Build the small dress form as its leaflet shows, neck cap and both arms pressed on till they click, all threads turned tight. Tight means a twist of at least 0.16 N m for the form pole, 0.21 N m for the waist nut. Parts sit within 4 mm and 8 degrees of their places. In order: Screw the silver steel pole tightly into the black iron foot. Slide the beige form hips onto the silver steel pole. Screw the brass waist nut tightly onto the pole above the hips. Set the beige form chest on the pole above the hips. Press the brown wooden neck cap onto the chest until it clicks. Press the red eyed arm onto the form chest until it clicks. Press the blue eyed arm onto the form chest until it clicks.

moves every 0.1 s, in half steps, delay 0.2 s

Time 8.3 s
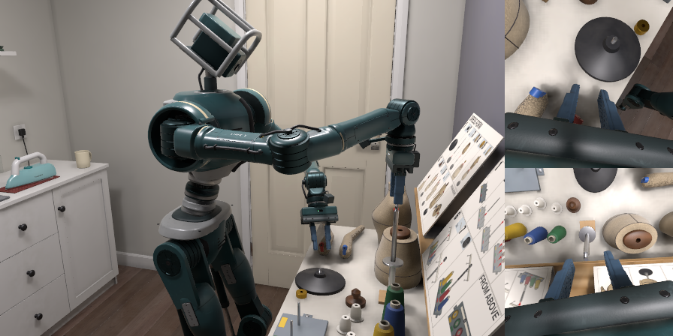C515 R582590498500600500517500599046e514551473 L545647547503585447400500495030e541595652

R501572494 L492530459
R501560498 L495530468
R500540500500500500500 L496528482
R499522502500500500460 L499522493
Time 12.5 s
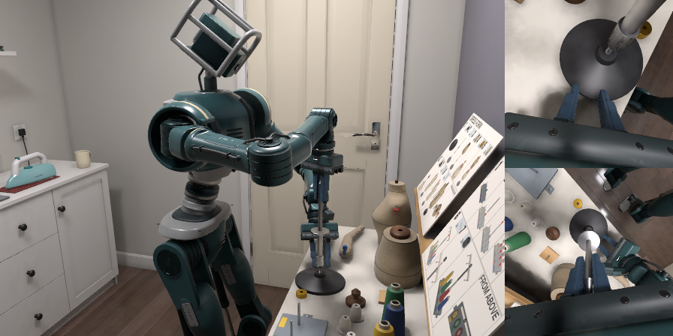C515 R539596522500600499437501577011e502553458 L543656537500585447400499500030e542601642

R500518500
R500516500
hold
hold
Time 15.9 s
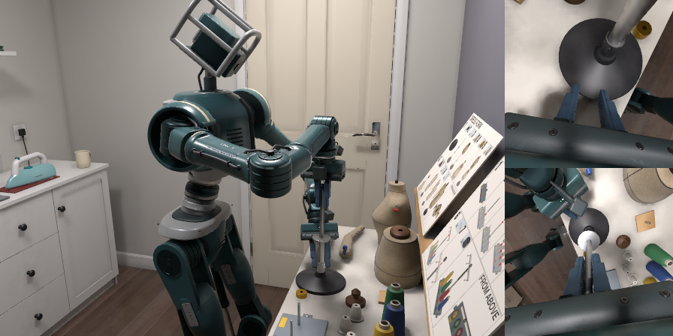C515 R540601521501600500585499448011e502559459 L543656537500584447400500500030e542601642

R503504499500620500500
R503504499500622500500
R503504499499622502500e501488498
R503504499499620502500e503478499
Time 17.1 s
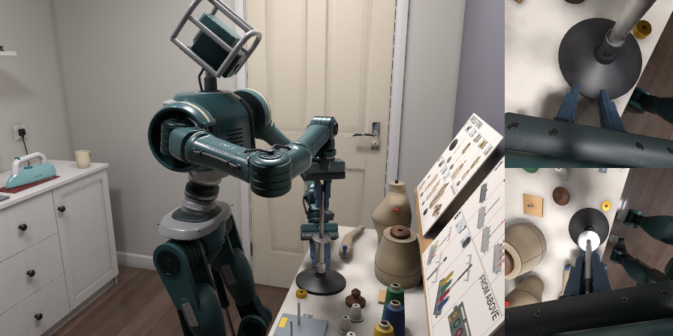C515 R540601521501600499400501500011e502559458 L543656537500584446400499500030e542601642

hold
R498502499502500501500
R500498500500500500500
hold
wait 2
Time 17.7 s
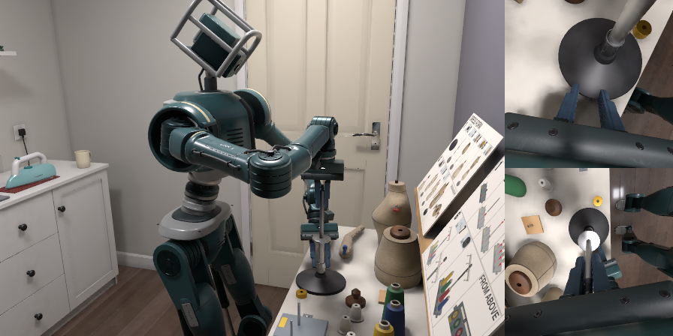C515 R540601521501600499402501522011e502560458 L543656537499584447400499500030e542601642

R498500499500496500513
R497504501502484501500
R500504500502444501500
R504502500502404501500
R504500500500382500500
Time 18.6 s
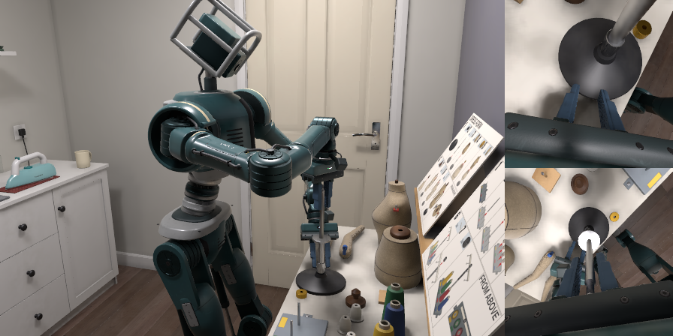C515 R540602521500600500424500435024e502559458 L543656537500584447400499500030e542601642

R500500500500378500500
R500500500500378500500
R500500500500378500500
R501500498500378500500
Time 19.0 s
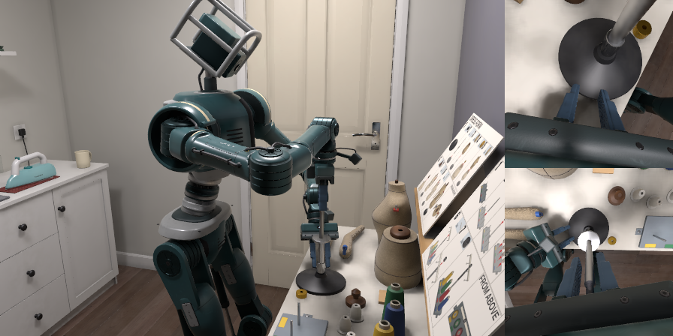C515 R540602521501600499502499400024e502558458 L543656537500585447400499500030e542601642

R500500500502378501500
R500500500502378501500
R500500500500378500500
R500500500500376500500
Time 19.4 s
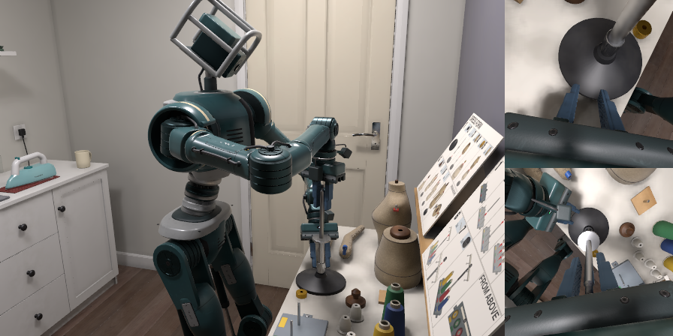C515 R540602521501600499579499438024e502557458 L543656537500585447400499500030e542601642

R500500500500378500500
R501500498500378500500
R501500498500378500500
R502500501500376500500
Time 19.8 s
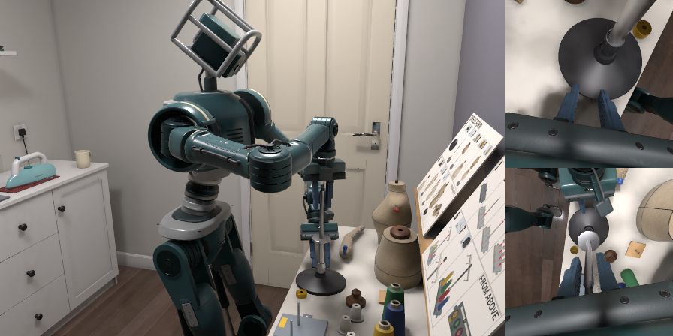C515 R540602521501600499598499522024e502557458 L543656537500584447400499500030e542601642

R502502501500376500500
R500502500500378500500
R500500500499378502500
R500500500499376502500
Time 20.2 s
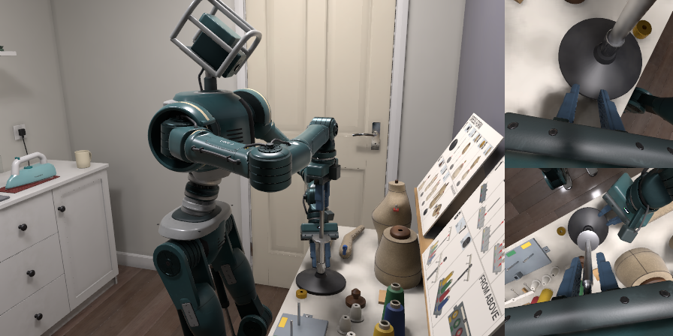C515 R540602521502600499545500589024e502556458 L543656537500584447400499500030e542601642

R500500500502378501500
R501500498502378501500e497492496
R500500500500386500476
R500500500500430500500
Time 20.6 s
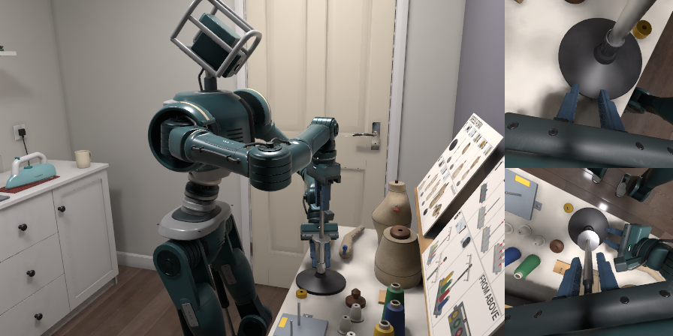C515 R540602521501600500459500591024e502556458 L543656537500584447400499500030e542601642

R500500500500486500500
R501500498500550500500
R500500500500596500500
R500500500500618500500
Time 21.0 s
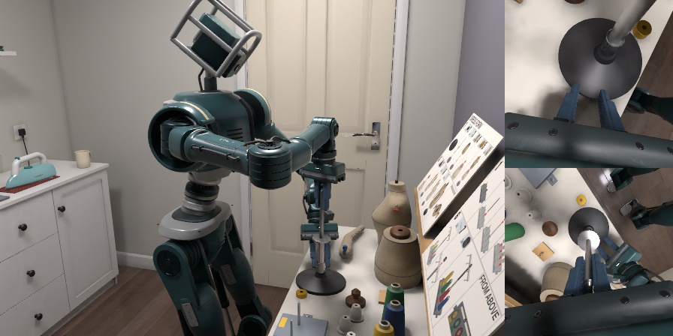C515 R540602521501600500430501572012e502555457 L543656537500584447400499500030e542601642

R500500500500622500500
R500500500500624500500
R500500500500624500500
R500500500500620500500
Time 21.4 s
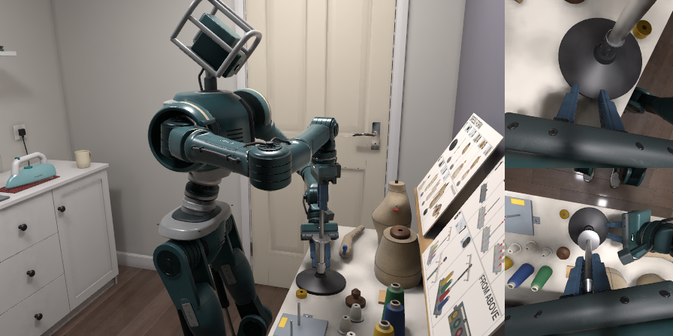C515 R540602521501600500507500600011e502555457 L543656537499585447400499500030e542601642

R500500500500622500500
R499500502500622500500
R501500503500624500500
R501500503498622499500e504496505
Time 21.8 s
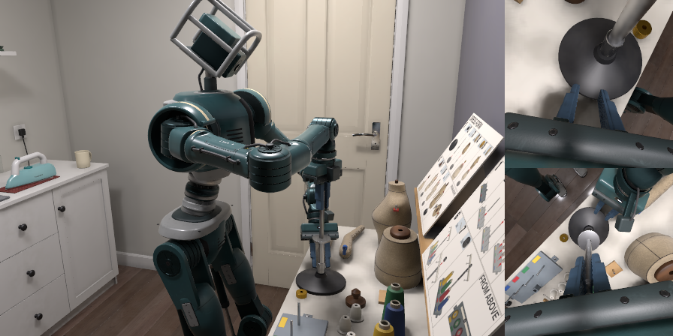C515 R540602521501600499582499557011e502556458 L543656537500585447400499500030e542601642

R501500503498624499500
R502500501498622499500
R502500501500622500500
R502500501500622500500
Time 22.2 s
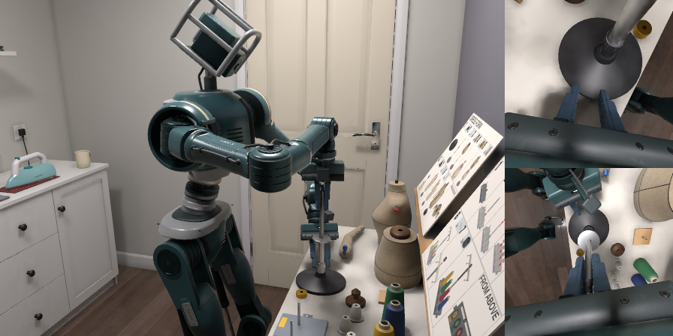C515 R540602521501600499596499473011e502556458 L543656537500585447400499500030e542601642

R502500501498622499500
R502500501497622501500
R502500501499622502500
R502500501499624502500
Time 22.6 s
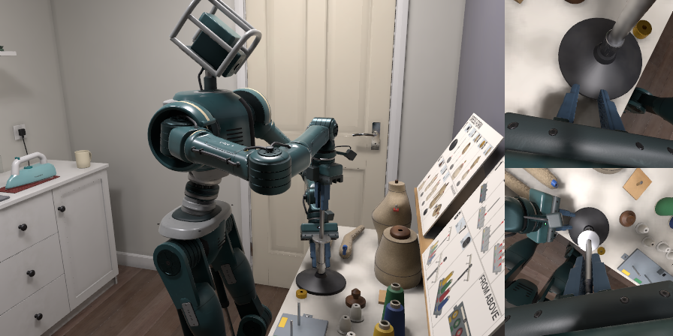C515 R540602521501600499540499409011e502558458 L543656537500585447400499500030e542601642

R502500501499622502500
R502500501499622502500
R503500499499622502500e504498505
R503500499499624502500
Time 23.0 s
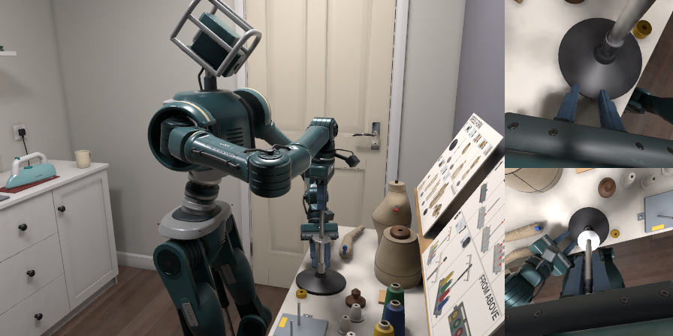C515 R540602521501600499455500411011e502559458 L543656537500585447400499500030e542601642

R503500499499622502500
R503500499499624502500
R503500499499616502500
R501500498499576502500
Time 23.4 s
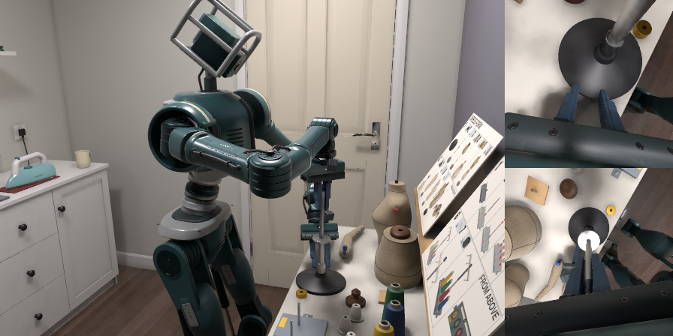C515 R540602521501600500402501478011e502560458 L543656537500585447400499500030e542601642

hold
hold
hold
R500500500500496500513
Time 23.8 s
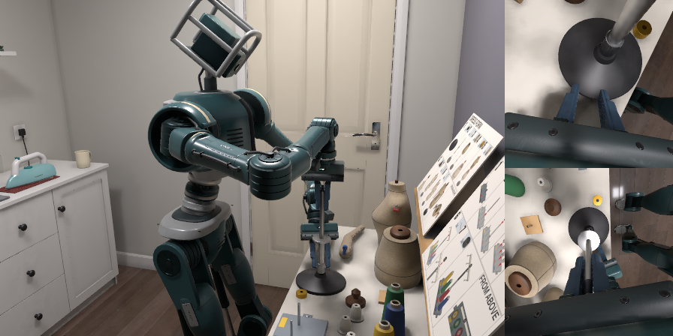C515 R540602521501600500403501522011e502560458 L543656537500584447400499500030e542601642

R500500500500486500500
R500500500501446503500
R501500498501404503500
R500500500500382500500
R500500500500378500500
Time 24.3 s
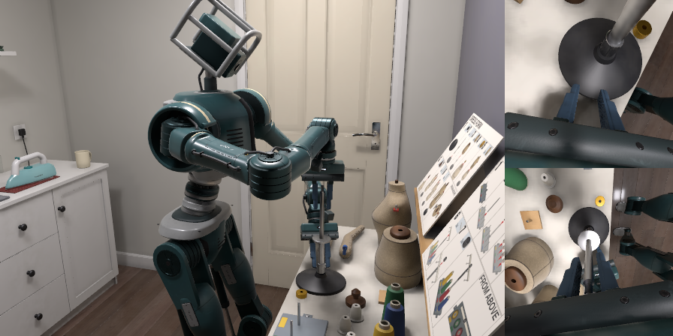C515 R540602521501600500400501506024e502560458 L543656537500585447400499500030e542601642

R500500500500376500500
R501502498500376500500
R501502498500376500500
R500500500500378500500
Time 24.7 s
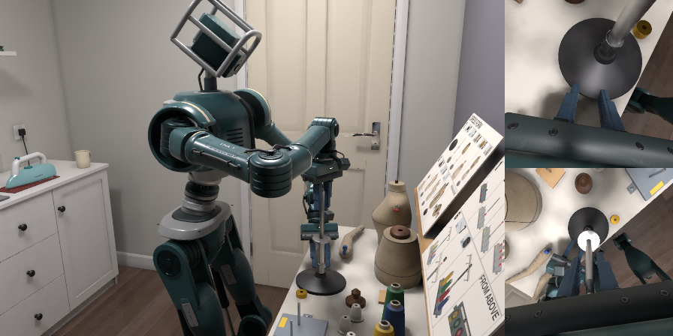C515 R540602521500600499431500428024e502559458 L543656537500584447400499500030e542601642

R500500500500378500500
R500500500500378500500
R501500498502378501500
R500500500502378501500
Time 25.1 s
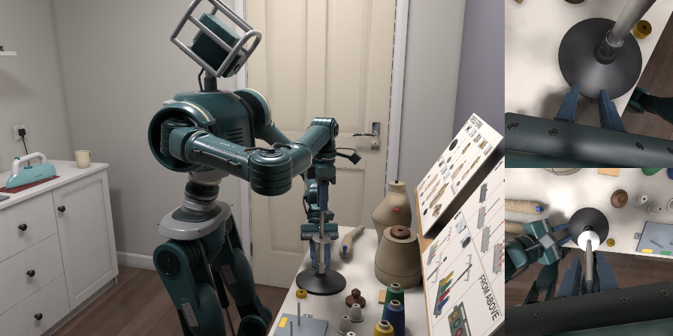C515 R540602521501600499512499401024e502558458 L543656537500584447400499500030e542601642

R500500500500376500500
R500500500500378500500
R502500501500378500500
R502500501500378500500
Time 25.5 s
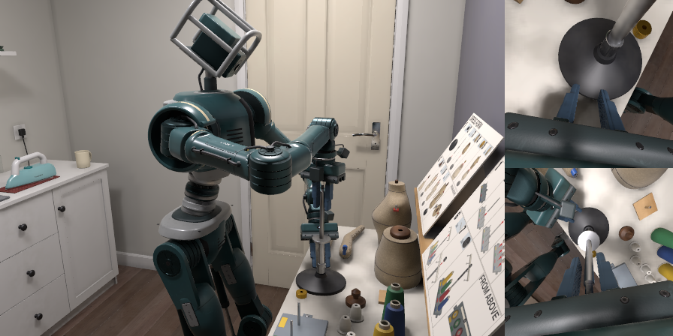C515 R540602521501600499585499447024e502557458 L543656537500585447400499500030e542601642

R500500500500378500500
R501500498500378500500
R501500498501378503500
R500500500499378502500e502490501
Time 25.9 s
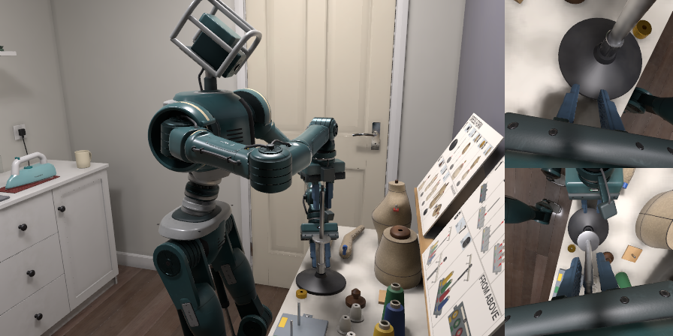C515 R540602521502600499595499532024e502557458 L543656537500584447400499500030e542601642

R500500500500378500500
R500500500502376501500
R500502500502378501500
R500502500500378500500
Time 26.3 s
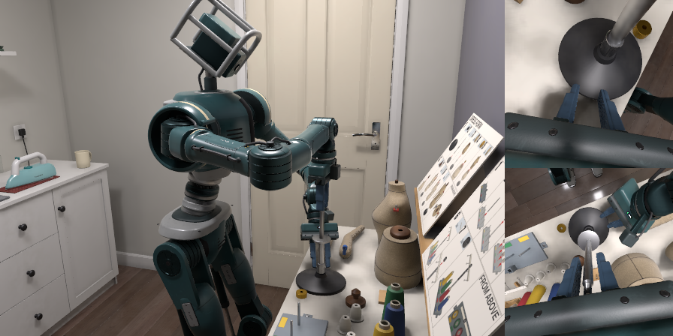C515 R540602521501600499535500594024e502555458 L543656537500584447400499500030e542601642

R500502500500378500500
R500500500500386500476
R500500500500430500500
R500500500500488500500
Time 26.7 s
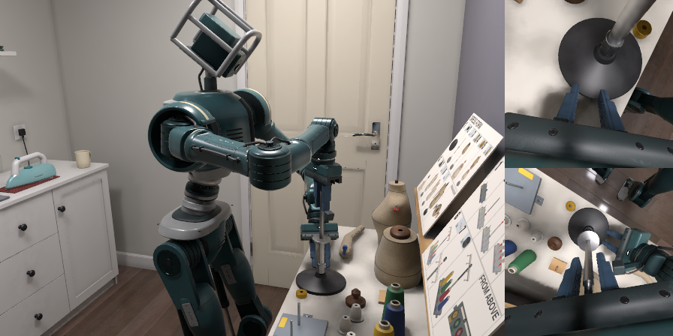C515 R540602521501600500451501587024e502555457 L543656537500585447400499500030e542601642

R500500500500550500500
R500500500500596500500
R500500500500618500500
R500500500500622500500
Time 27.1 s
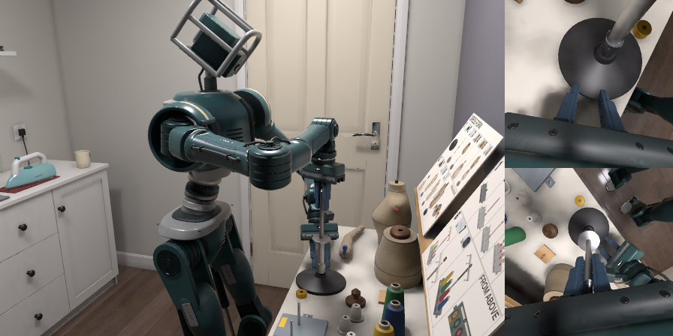C515 R540602521501600500437501578011e502555457 L543656537500585447400499500030e542601642

R500500500500622500500
R500500500500620500500e500496500
R500500500500622500500
R502500501500624500500
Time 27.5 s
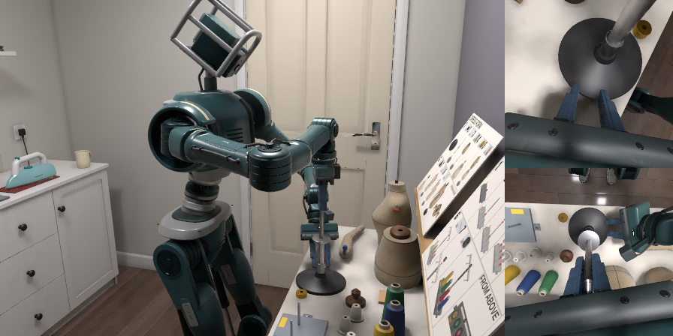C515 R540602521501600500518500598011e502556458 L543656537499585447400499500030e542601642

R502500501500622500500
R502500501498622499500
R502500501498622499500
R502500501498622499500
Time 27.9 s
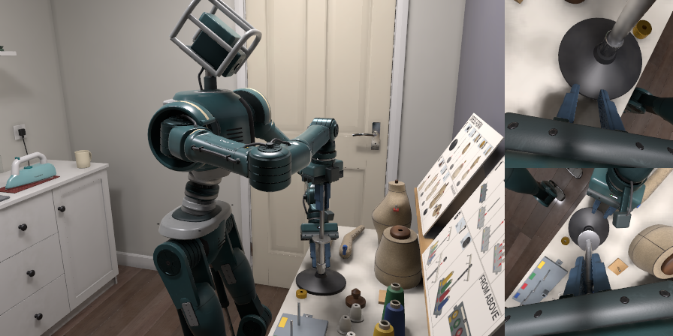C515 R540602521501600500588499548011e502556458 L543656537500585447400499500030e542601642

R502500501498622499500
R502500501498622499500
R502500501497624501500
R502500501497624501500
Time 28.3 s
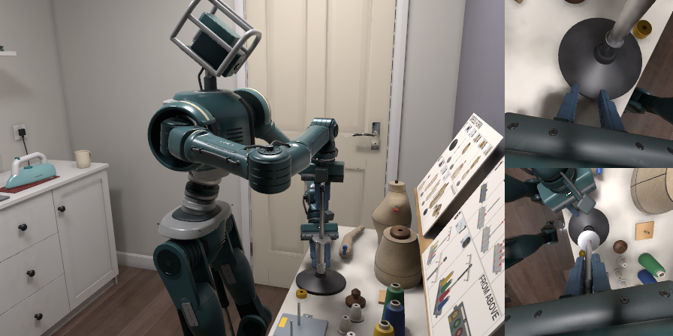C515 R540602521501600499593499463011e502557458 L543656537500585447400499500030e542601642

R502500501497622501500e504498502
R502500501497622501500
R502500501499622502500
R502500501499624502500
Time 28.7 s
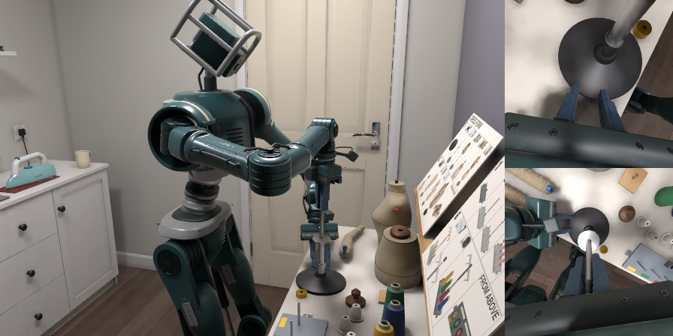C515 R540603521501600499529499404011e502558458 L543656537500585447400499500030e542601642

R502500501499624502500
R502500501499624502500
R502500501499624502500
R502500501499622502500
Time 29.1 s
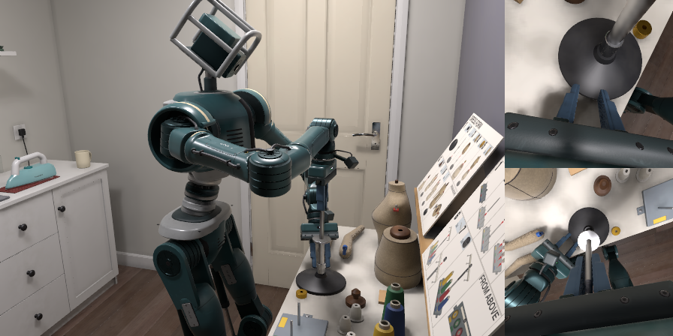C515 R540603521501600500445500417011e502559458 L543656537500585447400499500030e542601642

R502500501499622502500
R502500501499616502500
R500500500499574502500
hold
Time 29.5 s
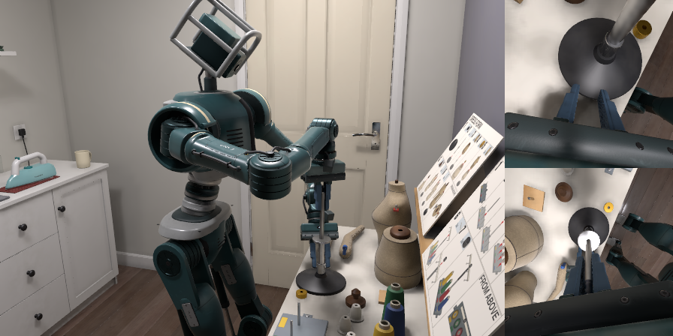C515 R540603521501600500400501490011e502560458 L543656537500585447400499500030e542601642

hold
hold
R500500500500496500513
R500500500500486500500
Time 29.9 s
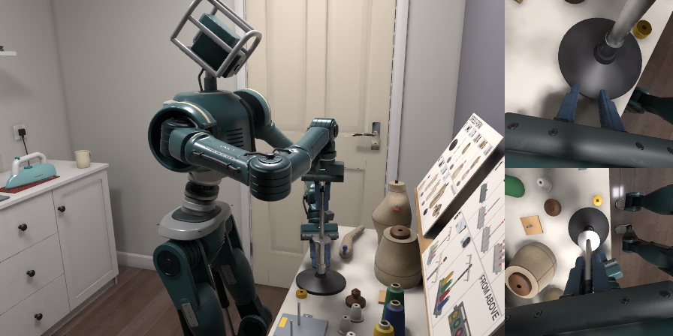C515 R540603521501600500403501523011e502561458 L543656537500585447400499500030e542601642

R500500500499446502500
R501500498501404503500
R501500498501382503500
R501500498500378500500
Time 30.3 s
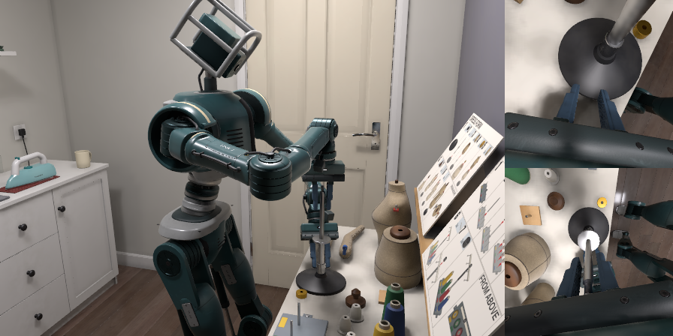C515 R540603521500600499400500497024e502561458 L543656537500584447400499500030e542601642

R502500501500376500500
R500500500500378500500
R500500500500376500500
R501500498500378500500
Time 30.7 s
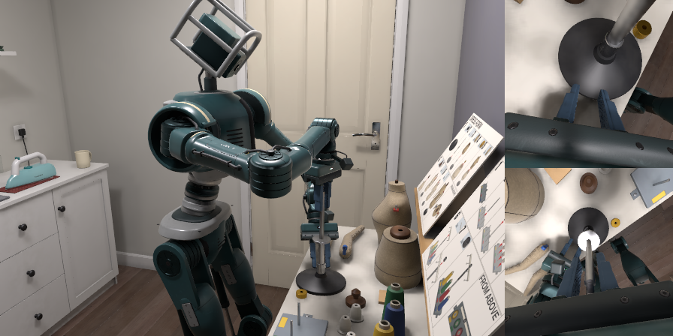C515 R540602521500600499439499421024e502560458 L543656537500584447400499500030e542601642

R501500498502378501500
R500500500502378501500
R500500500500380500500e499488497
R500500500500378500500
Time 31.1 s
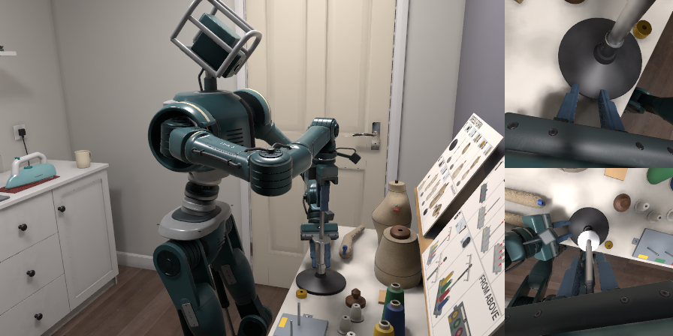C515 R540602521500600499523499403024e502559458 L543656537500584447400499500030e542601642

R500500500502378501500
R500500500502378501500
R501500498500378500500
R501502498500378500500
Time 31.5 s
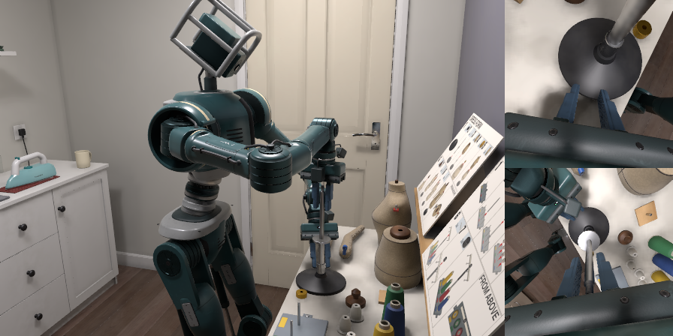C515 R540602521501600499590499457024e502557458 L543656537500584447400499500030e542601642

R502500501500376500500
R502500501500376500500
R500500500502378501500
R500502500502378501500
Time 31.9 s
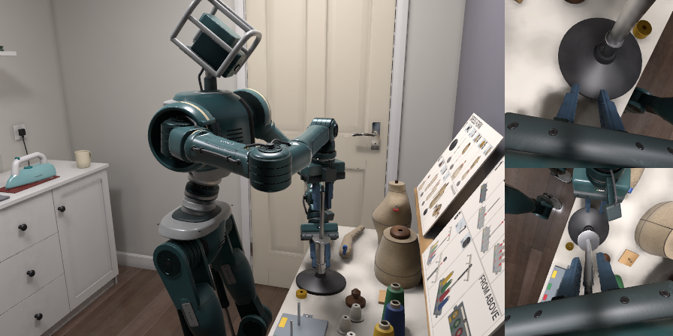C515 R540602521501600499591499542024e502556458 L543656537500585447400499500030e542601642

R500500500500380500500
R500500500500378500500
R500500500500376500500
R500502500500378500500
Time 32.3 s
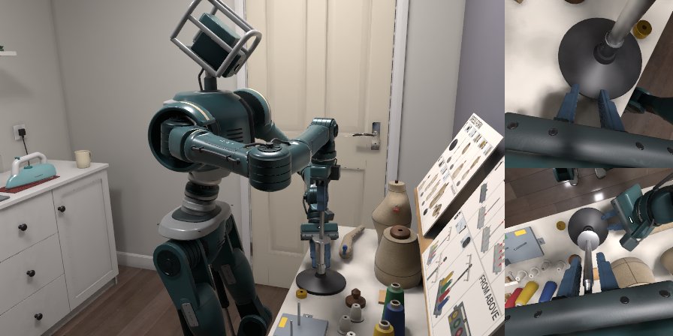C515 R540602521501600500525500597024e502556457 L543656537500585447400499500030e542601642

R500500500500376500500
R500500500500386500476
R501500498500430500500
R501500498500488500500
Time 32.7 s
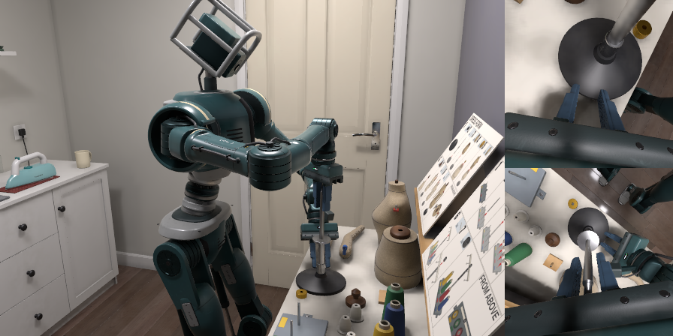C515 R540602521501600500441501581024e502555457 L543656537500584447400499500030e542601642

R500500500500550500500
R500500500500596500500
R500500500500616500500e503496504
R500500500500622500500
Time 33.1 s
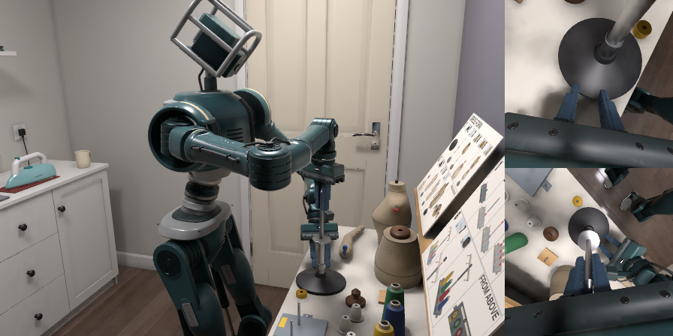C515 R540603521501600500454501589011e502556457 L543656537500585447400499500030e542601642

R500500500500624500500
R500500500500624500500
R500500500500622500500
R500500500500622500500
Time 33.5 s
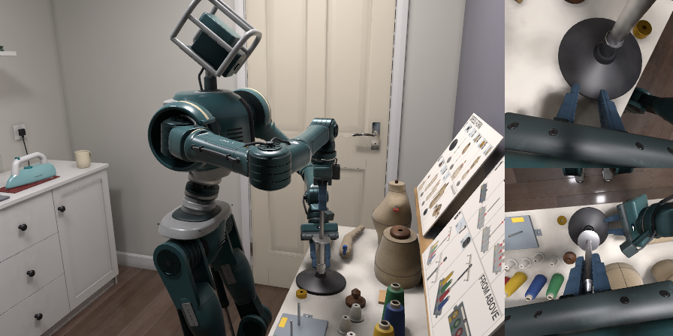C515 R540603521501600499530500596011e502555457 L543656537500585447400499500030e542601642

R501500503500620500500
R501500503500622500500
R501500503500624500500
R501500503500622500500
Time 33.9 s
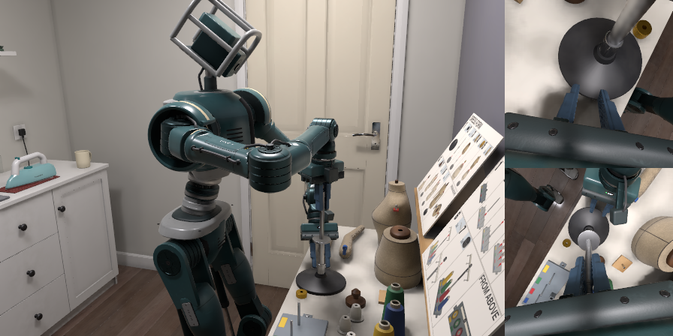C515 R540603521501600499592499538011e502556458 L543656537500585447400499500030e542601642

R502500501500622500500e502496501
R502500501500622500500
R502500501498624499500
R502500501498622499500
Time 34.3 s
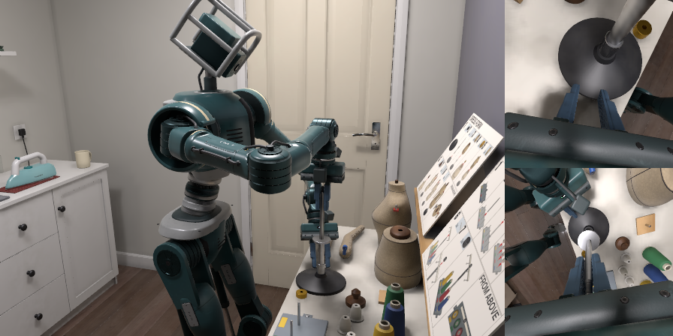C515 R540603521501600499588499452011e502557458 L543656537500585447400499500030e542601642

R502500501498622499500
R502500501498622499500
R502500501499624502500
R502500501499624502500
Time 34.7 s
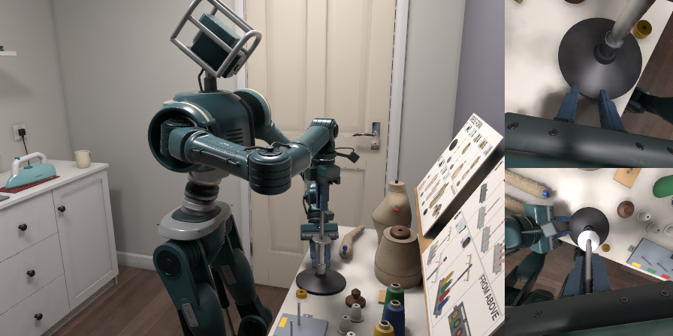C515 R540603521501600499519499402011e502558458 L543656537500585447400499500030e542601642

R502500501499622502500
R502500501499622502500
R502500501499622502500
R502500501499622502500
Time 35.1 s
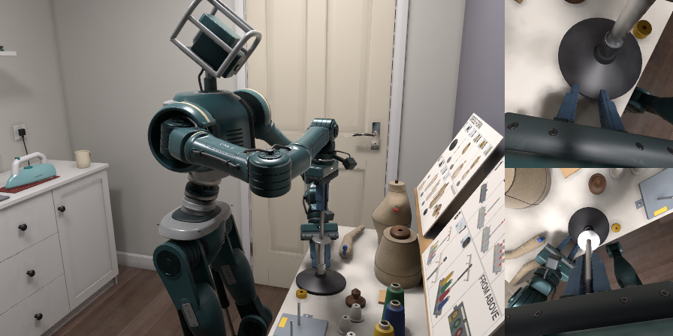C515 R540603521501600500435500424011e502559458 L543656537500585447400499500030e542601642

R502500501499622502500
R502500501499614502500
R500500500499574502500
R500500500499528502500
